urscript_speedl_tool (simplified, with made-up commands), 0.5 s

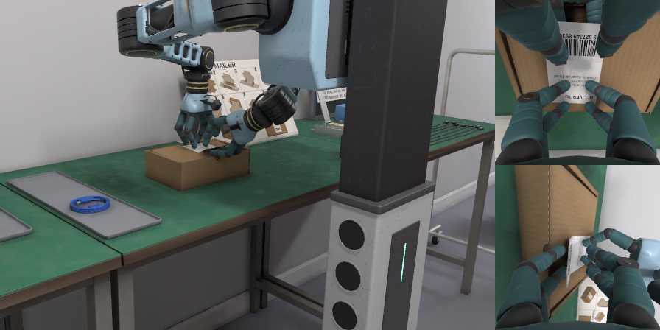R -73 324 1356, -68 53 51, -42 -85 32, 29, tips 19 -24 132, 19 20 131, -19 21 131, -19 -22 132. L -129 338 1417, -2 100 3, -73 0 -68, 20, tips 19 18 131, 19 -18 131, -19 -20 131, -19 19 131. Base. Camera 426, 1 27 96, 100 -3 0

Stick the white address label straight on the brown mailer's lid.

right: speedl(in_tool([0.008, -0.018, -0.031, 0.00, 0.00, 0.00]), a=5)
right: rq_move(207)
right: set_thumb([0.000, 0.007, -0.001])
right: set_index([0.000, 0.002, 0.000])
right: set_middle([0.000, 0.001, 0.002])
right: set_ring([0.000, 0.010, -0.002])
left: speedl(in_tool([0.000, 0.000, 0.000, 0.00, 0.00, 0.00]), a=5)
left: rq_move(185)
left: set_thumb([0.000, 0.002, 0.002])
left: set_index([0.000, -0.005, 0.001])
left: set_middle([0.000, 0.000, 0.000])
left: set_ring([0.000, 0.000, 0.000])
set_base([0.000, 0.000, 0.000])
